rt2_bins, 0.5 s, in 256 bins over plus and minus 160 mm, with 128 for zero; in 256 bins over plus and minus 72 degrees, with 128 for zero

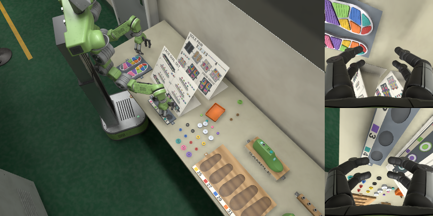R 370 -524 68, 14 -15 -98, 72 70 0, 37, tips 18 -26 131, 18 26 131, -18 26 131, -18 -26 130. L 362 39 121, 11 -17 -98, 82 57 0, 70, tips 18 43 145, 18 -44 145, -18 -42 145, -18 43 145. Base. Camera 205 -1303 1593, 8 47 -88, 95 -30 -8

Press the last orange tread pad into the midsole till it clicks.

0 128 128 128 128 128 128 180 128 128 128 128 128 128 128 128 128 128 128 128 157 139 129 128 128 128 113 128 128 128 128 128 128 128 128 128 128 128 128 128 128 128
